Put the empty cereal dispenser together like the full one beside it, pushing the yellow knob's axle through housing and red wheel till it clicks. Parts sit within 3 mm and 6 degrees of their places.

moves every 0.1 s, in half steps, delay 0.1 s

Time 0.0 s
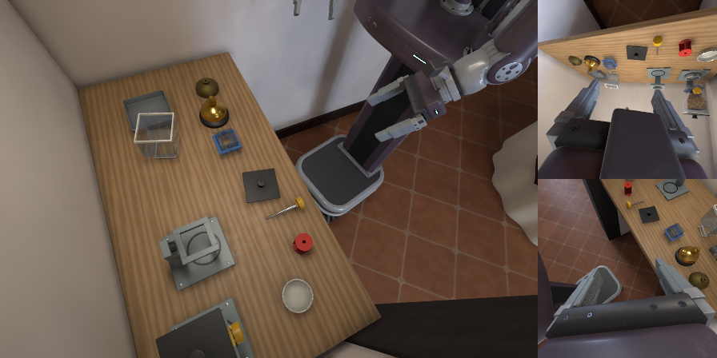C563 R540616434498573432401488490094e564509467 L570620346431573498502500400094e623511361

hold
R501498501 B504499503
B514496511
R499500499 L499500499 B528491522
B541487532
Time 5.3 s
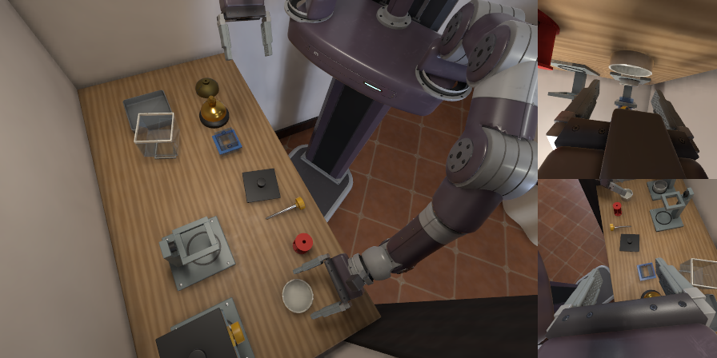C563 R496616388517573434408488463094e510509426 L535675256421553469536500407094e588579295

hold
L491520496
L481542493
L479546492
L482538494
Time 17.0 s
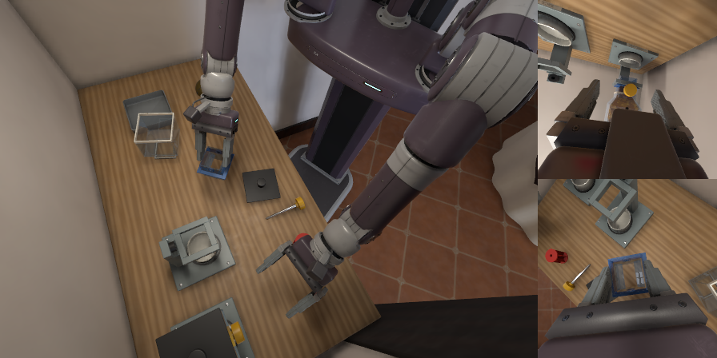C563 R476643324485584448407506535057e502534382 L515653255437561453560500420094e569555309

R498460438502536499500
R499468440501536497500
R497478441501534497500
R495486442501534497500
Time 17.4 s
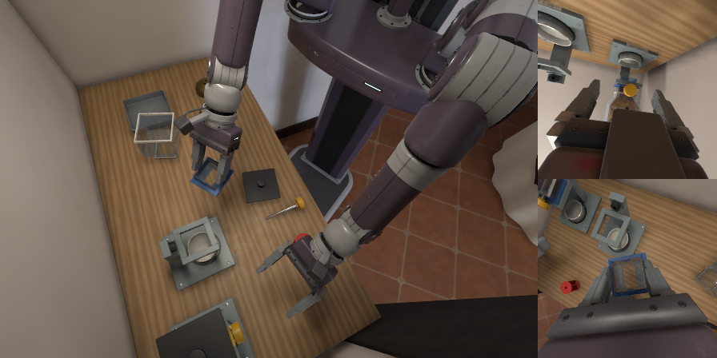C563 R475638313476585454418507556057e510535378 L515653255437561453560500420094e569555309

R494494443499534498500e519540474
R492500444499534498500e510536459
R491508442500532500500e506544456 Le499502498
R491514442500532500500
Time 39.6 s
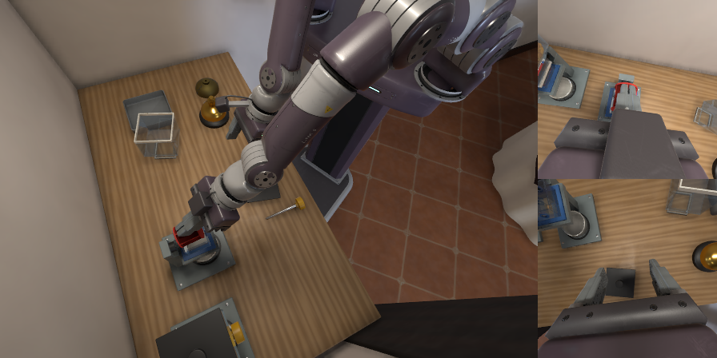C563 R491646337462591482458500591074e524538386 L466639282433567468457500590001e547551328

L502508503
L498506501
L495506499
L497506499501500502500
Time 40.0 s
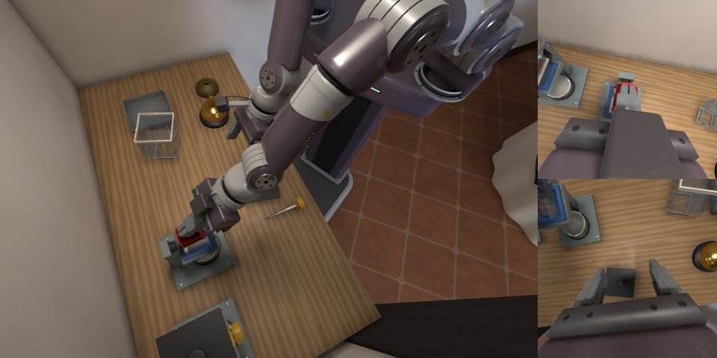C563 R491646337462591482458500591074e524538386 L466641282433567468457500590001e546553328

L501506502499500505500
L507506503496500509500
L507504503495500510500
L507506503496500509500
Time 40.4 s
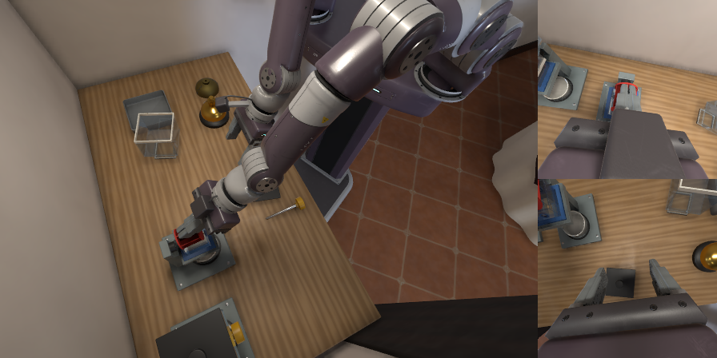C563 R491646337462591482458500591074e524538386 L466643283430563466457500590001e546555327

L505506504496500509500
L505506504497500507500
L507508503496500505500
L507508503496500505500
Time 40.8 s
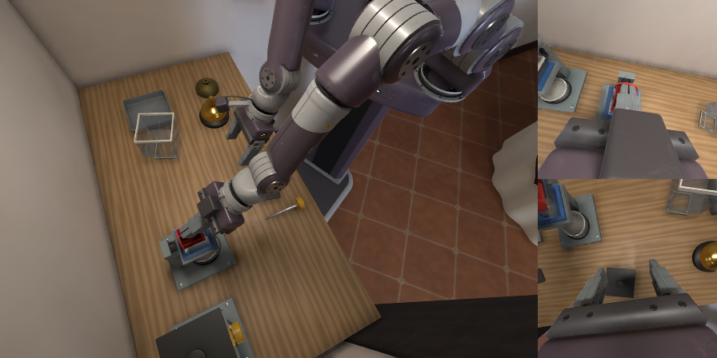C563 R491646337462591482458500591074e524538386 L467645283427558465457500590001e546557327

L507508503499500505500
L504508502
L503510501
L501510502
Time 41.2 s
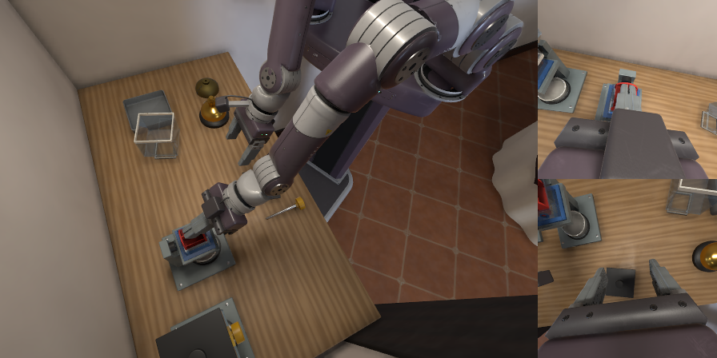C563 R491646337462591482458500591074e524538386 L467647283425556465457499590001e546559327

L501508502498500501500
L501508502
L501508502
L501508502
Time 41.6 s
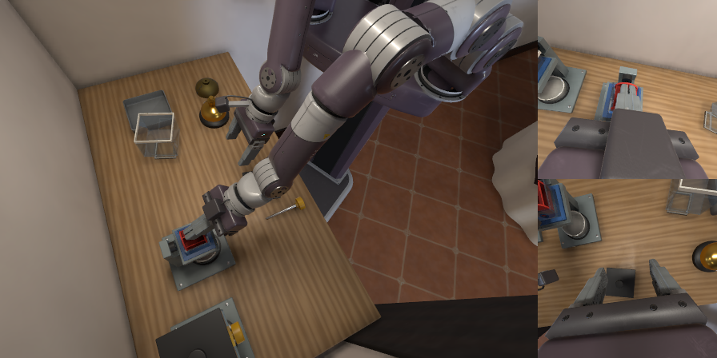C563 R491646337462591482458500591074e524538386 L467649283425556464457500590001e545561327

hold
L504500502
hold
hold
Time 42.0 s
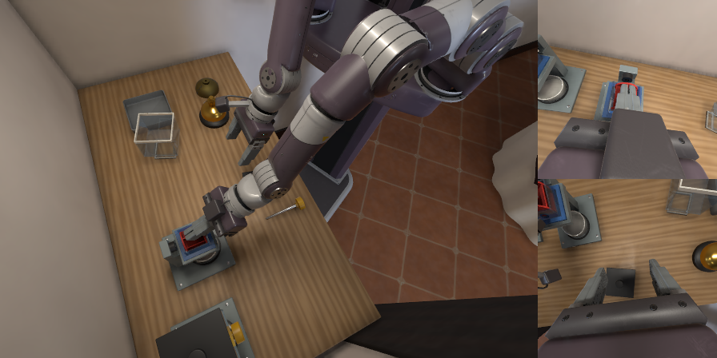C563 R491646337462591482458500591074e524538386 L467650283425556464457500590001e545562327

L501498502500500500511
hold
hold
hold
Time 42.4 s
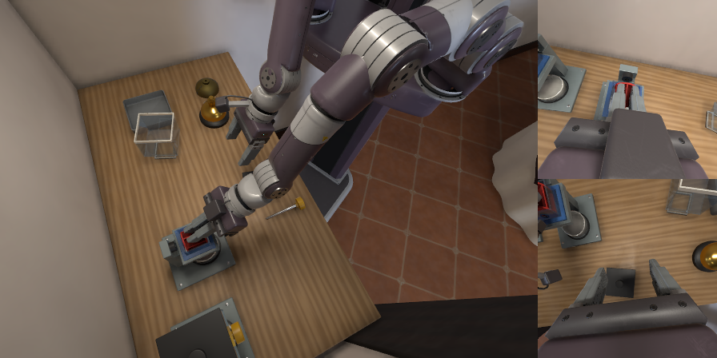C563 R491646337462591482458500591074e524538386 L467650283425556464457500590012e545562327

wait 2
L509472504
L524448504501498497540
L553450496502492496540
R507498500498500501486 L584468484504486495540
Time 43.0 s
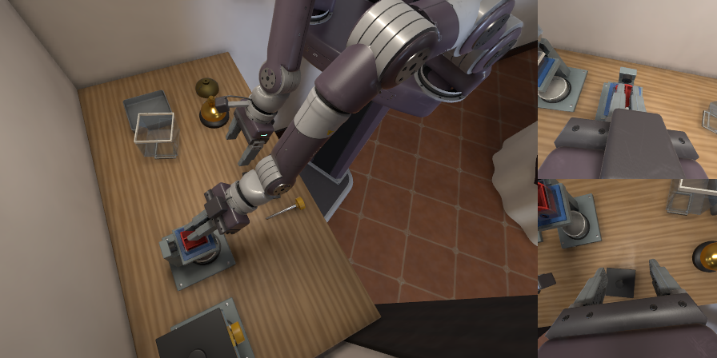C563 R490646337462591482458500591074e524538386 L473643283427557463455500589049e549553327

R532494490499500503500 L601484474505482492512
R559492478499498505500 L609494471504478491500
R581494472497498507500 L613498471505478492500
R593498469497500507500 L613498471506478491500
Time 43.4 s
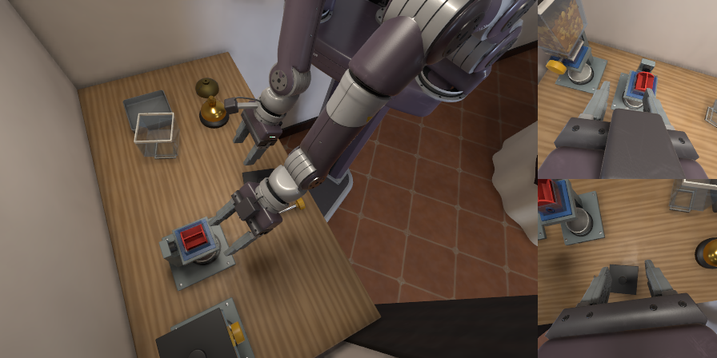C563 R499646334459589481458500591060e530539385 L491641278434561456444500583061e557544325

R599506466495500508500 L613496471506478491500
R599514466495500508500 L612498472506478491500
R593526469497500507500 L609498471505478492500
R586538471497500507500 L608500474506478491500
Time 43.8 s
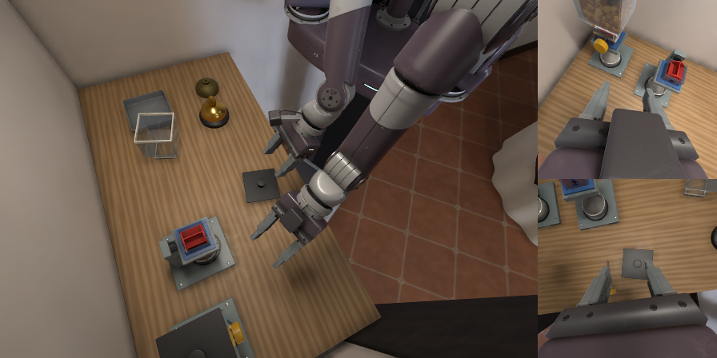C563 R522648326454586479458500591060e542544380 L517641271446567449431499572061e567538321

R572554475495500508500 L606500473508478493500
R560566480496500505500 L604500474506478494500
R546574484496498505500 L600502477506480494500
R535576488496498505500 L597504479506480494500
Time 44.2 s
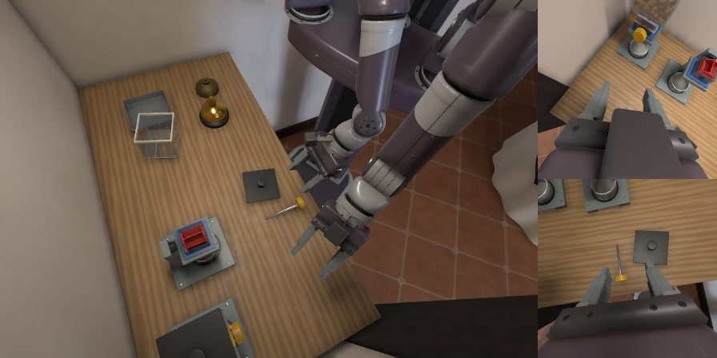C563 R536662321449583477458499591060e552558373 L539641266456571445421499561061e577534317

R526570493 L594506481506480494500
R519558496497500502500 L589506481506482494500
R508534498 L579504485506484494500
R503512501 L564502487504486495500
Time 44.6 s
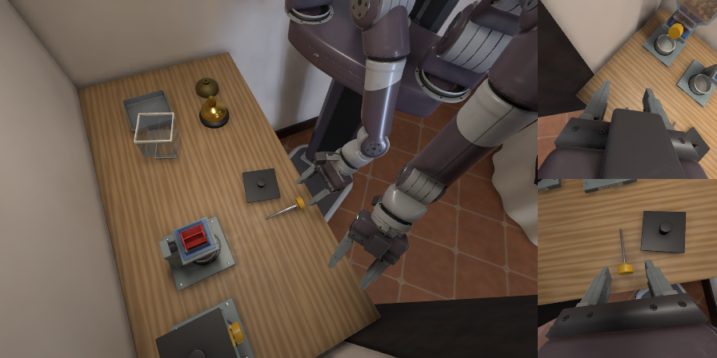C563 R540673320447582476458500591060e556570370 L556642262465575444415499552061e586533314

R499500503 L538500493502490496500
L514500501
hold
hold
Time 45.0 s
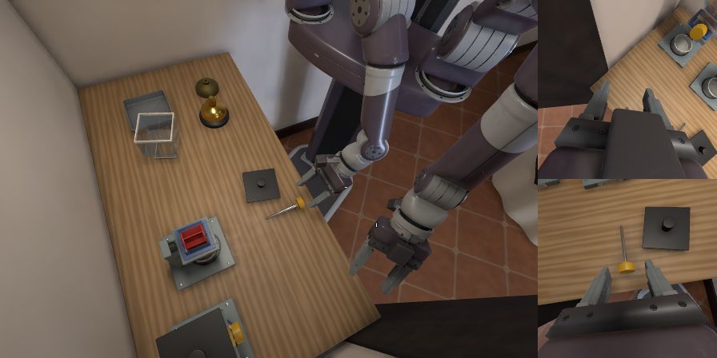C563 R540674320448582476458500591060e556570370 L562643260469576443412500547061e588533313

hold
R495518496
R491538489
R487546489502502499500
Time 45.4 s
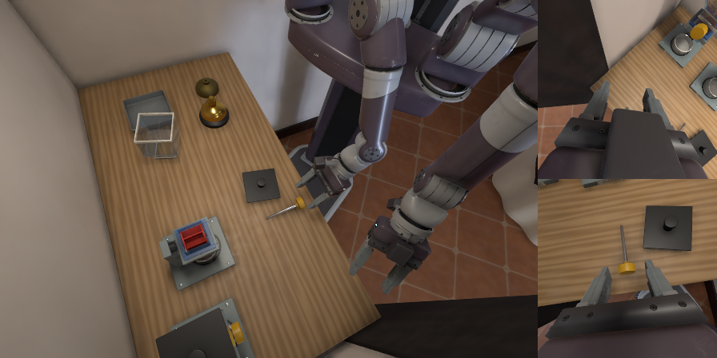C563 R539678318448582476458500591060e556574369 L563643260469576443412500547061e588533313

R489542493
R491538496
R492532498
R495518499
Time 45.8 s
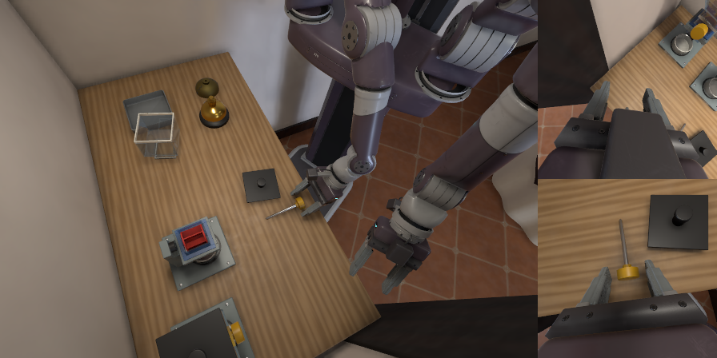C563 R537687316448582477459499591060e555582366 L562643260469576443412500547061e588533314

hold
R499498503
R499498503497500499460
R499498503498500501460
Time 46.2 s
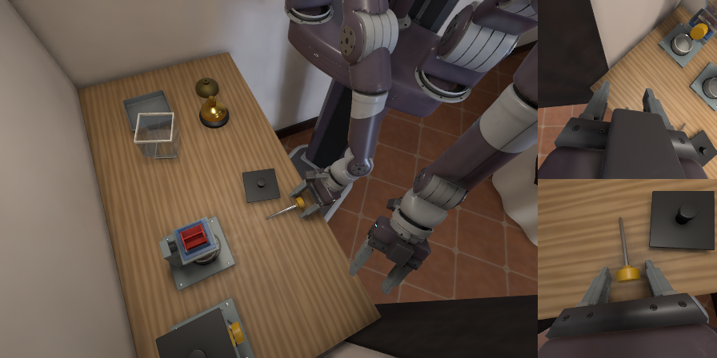C563 R536687316448582476459500591039e555583367 L562643260469576443412500547061e588533313

R499498503500500500461
hold
hold
hold
R496470500
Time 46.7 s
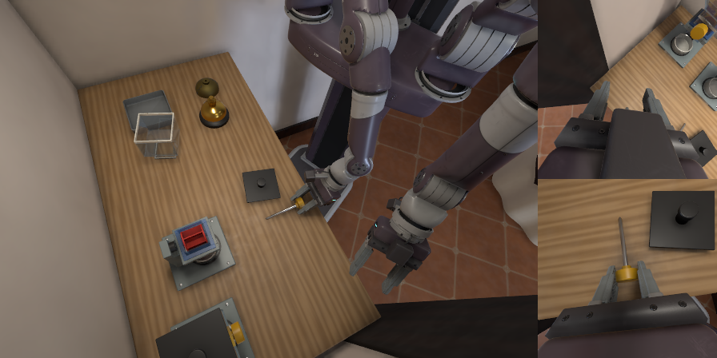C563 R536687316448582477459500591036e555583367 L562643260469576443412500547061e588533313

R489444497498500501500
R468430486498500504500
R448430476499500505500
R436426468498498508500
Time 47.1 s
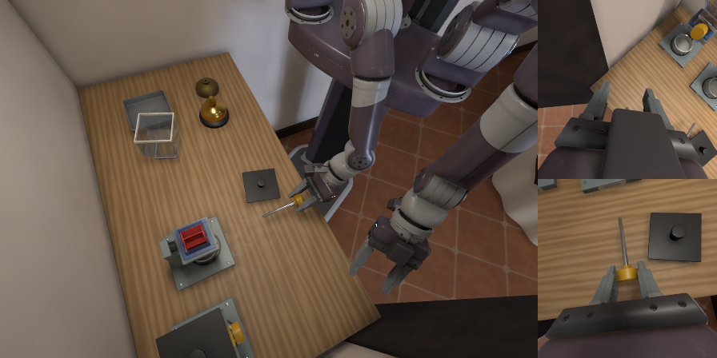C563 R528673312446581475458500591036e551572367 L562643260469576443412500547061e588533313

R435424467496498509500
R438426467495498510500
R436434468495500510500
R431456467496500509500
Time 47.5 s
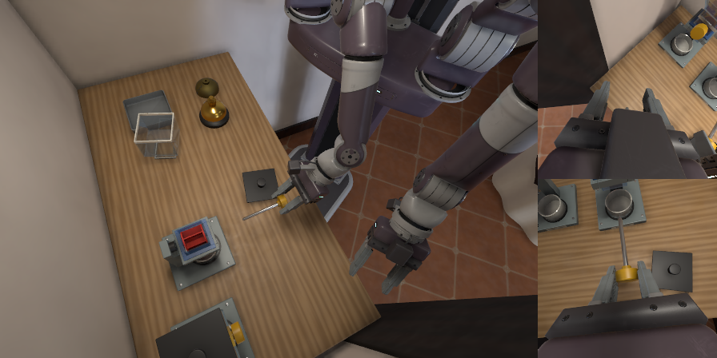C563 R516660306442577472457500590036e544563367 L562643260469576443412500547061e588533313

R428478466495498508500
R437494470497498507500
R454500479
R472502489
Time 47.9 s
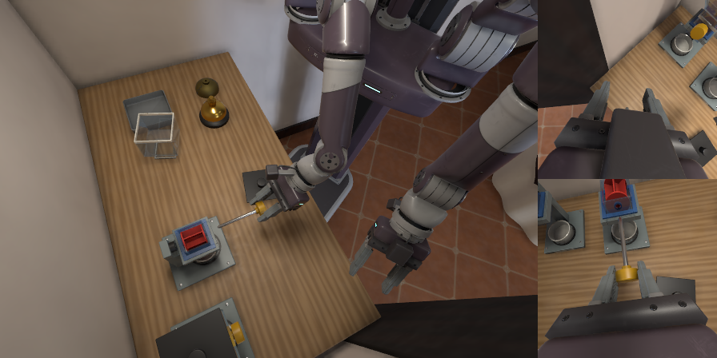C563 R502657299439574471457500590036e537565364 L562643260469576443412500547061e588533313

R485500495497500502500
hold
hold
hold
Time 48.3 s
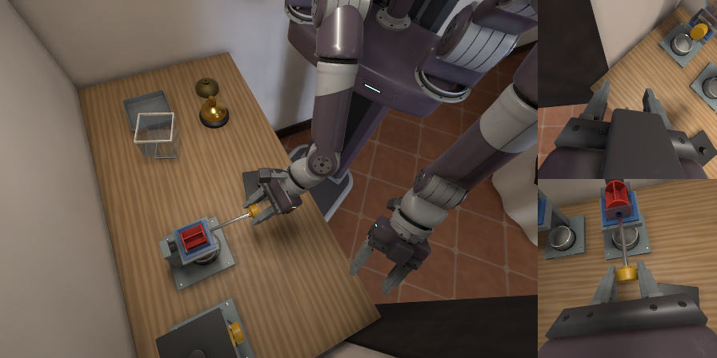C563 R501657298438573470457500590036e536566364 L563643260469576443412500547061e588533313

hold
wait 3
R492498498499498498500
R482496494501498497500
R478496495500500496500
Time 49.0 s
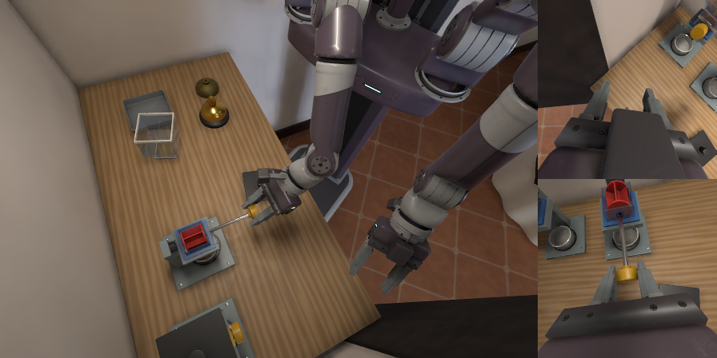C563 R500657298439573470456501590036e535566364 L563643260469576443412500547061e588533313

R478496495
R476496491499498498500
R475496489
R468498486
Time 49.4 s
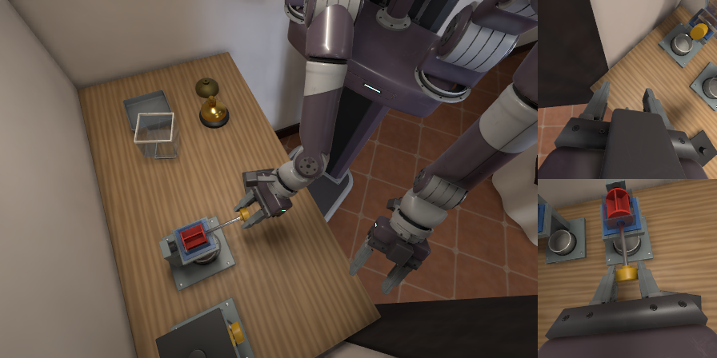C563 R494657295441574469456501590036e532566363 L562643260469576443412500547061e588533313

R462498483
R459498483
R460498484
R467496487
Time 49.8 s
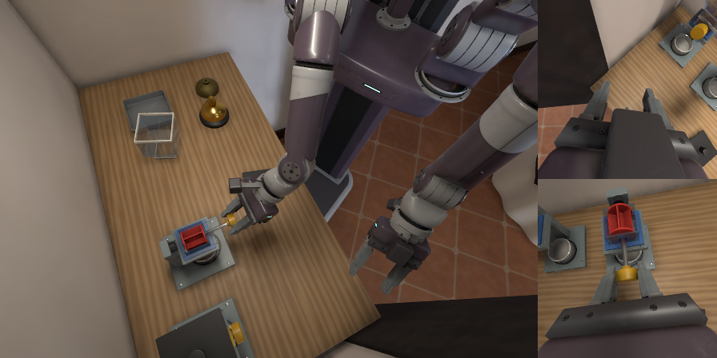C563 R485657291440574470456501590036e527568360 L562643260469576443412500547061e588533313

R473496491497500499500
R479496492
R481496493
R481498493
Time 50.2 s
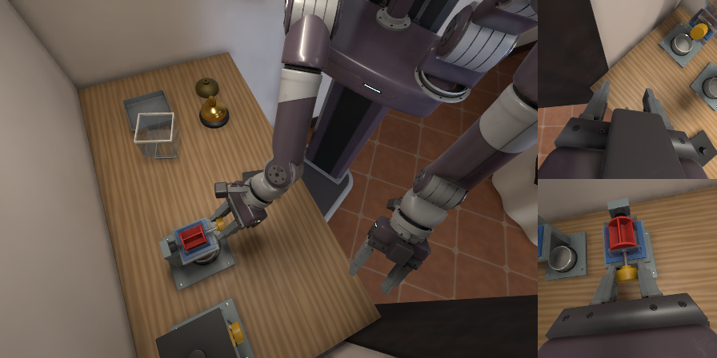C563 R481657289441574469456502590036e524570359 L562643260469576443412500547061e588533314

R481498493
R482498494
R476496491 L498498501
R475496489
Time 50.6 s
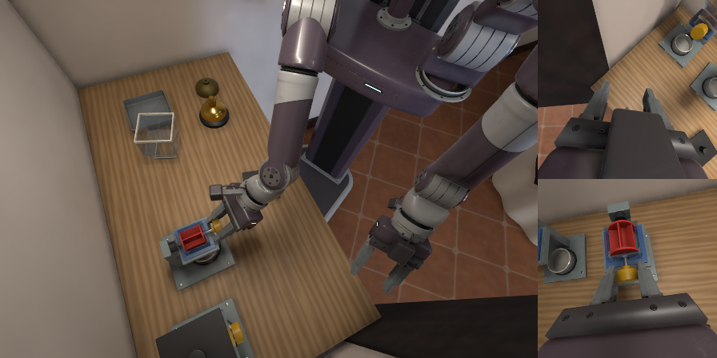C563 R480657288441575470456502590036e523570358 L563643260469576443412500547061e588533313

hold
hold
hold
R484496493
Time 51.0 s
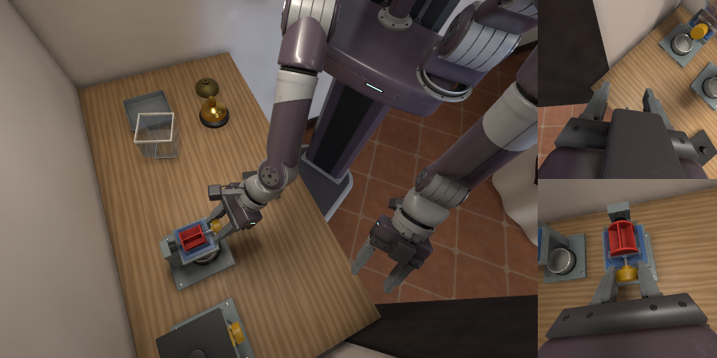C563 R480657288442575470456502590036e522570358 L563643260469576443412500547061e588533314

R492496498e502506503
R498496501e506504506
R504496502e507502503
R505494504e503500501
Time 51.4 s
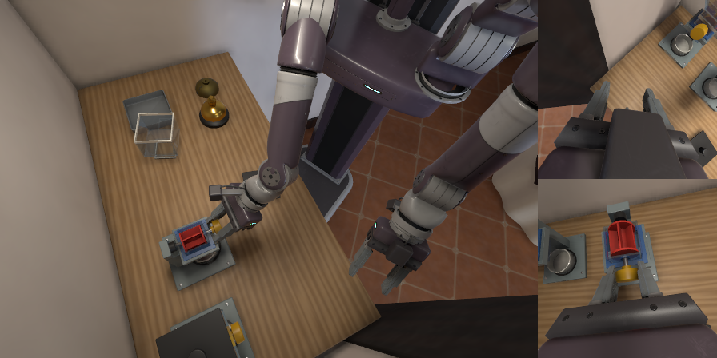C563 R480658288441575469456502590036e523570359 L562643260469576443412500547061e588533314

Re503500501
hold
hold
hold
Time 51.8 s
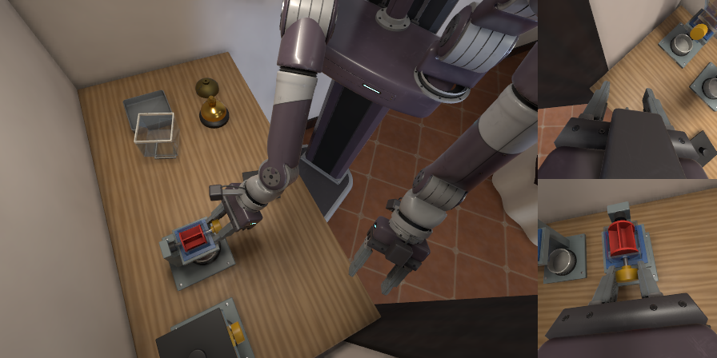C563 R480657288441575469456502590036e523570359 L562643260469576443412500547061e588533314

hold
R502494503500500500518
R501494502
hold
R499500503
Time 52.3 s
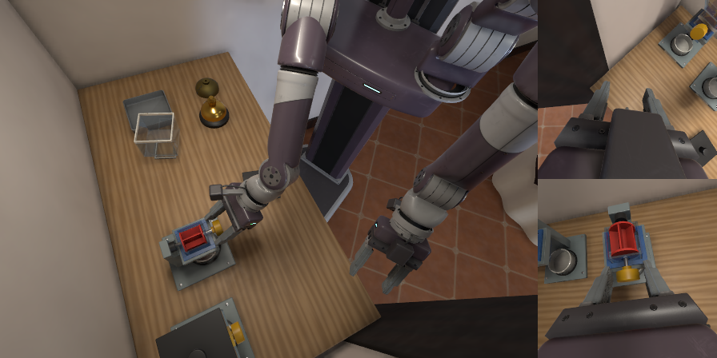C563 R480657288441575469456502590054e524570359 L563643260469576443412500547061e588533314

hold
hold
hold
hold
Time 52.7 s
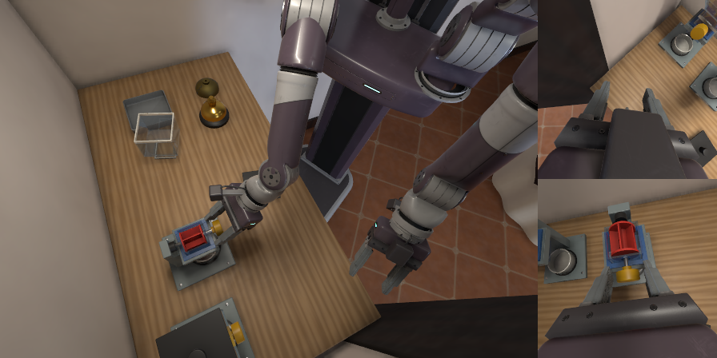C563 R480657288441575469456502590054e523570359 L562643260469576443412500547061e588533314

R520476514
R535454528498500501474
R523436545498504501500
R495434561500508500500
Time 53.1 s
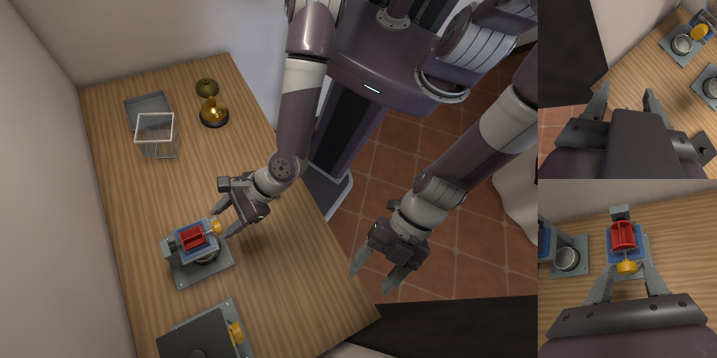C563 R484649293440574469456502590028e526562363 L563643260469576443412500547061e588533314

R461440571501512502500
R436450576501514502500
R423466582503516501500
R421482585501518502500
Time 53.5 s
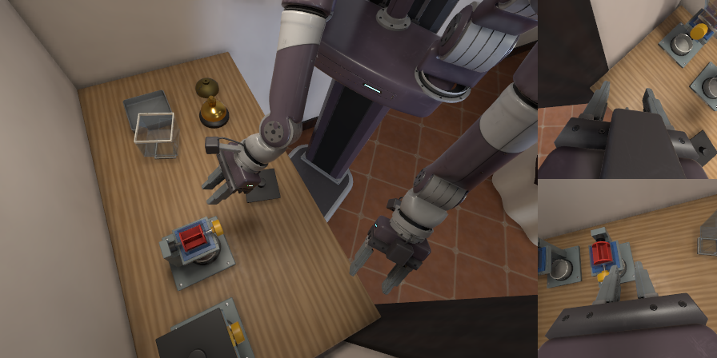C563 R471639310437574476466502594028e522550372 L562643260469576443412500547061e588533313

R422502587501518502500
R423516584501518502500
R424524583501516502500e465518531 Le499500498
R427524580501514502500
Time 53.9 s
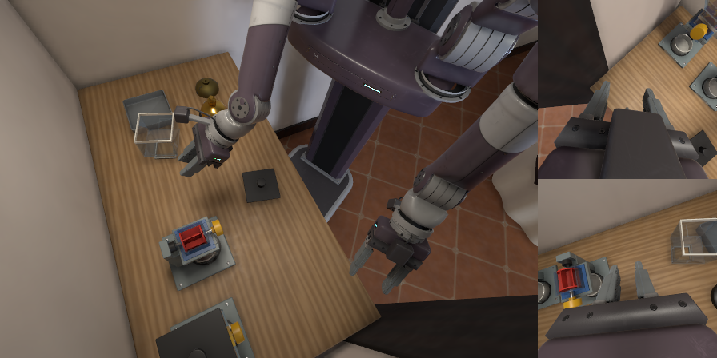C563 R457642325434573483476501597028e515551380 L562643260469576443412500547061e588533313

R430522578501514502500
R432520574501514502500
R435520574499512503500
R438518571499510503500
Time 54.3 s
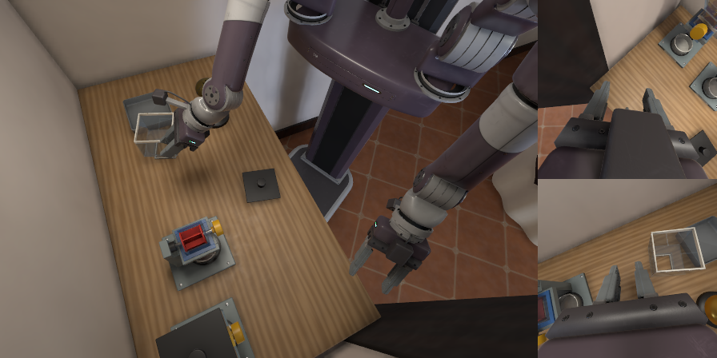C563 R440648342432573489485501599028e508554385 L562643260469576443412500547061e588533313

R444516562501510502500
R456512550501508502500
R474506530
hold
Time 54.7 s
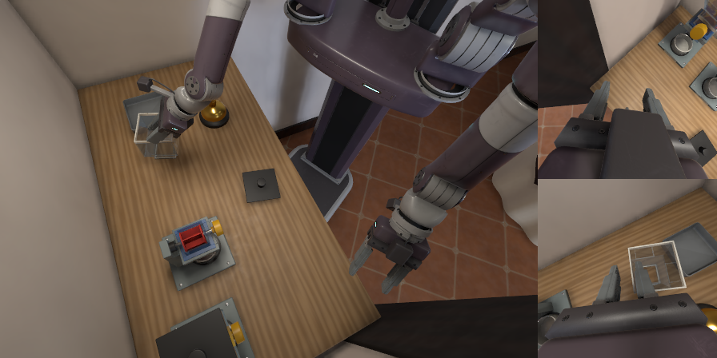C563 R432650351431572493490500599028e503557389 L562643260469576443412500547061e588533313

R500498504500502500500
hold
hold
hold
hold
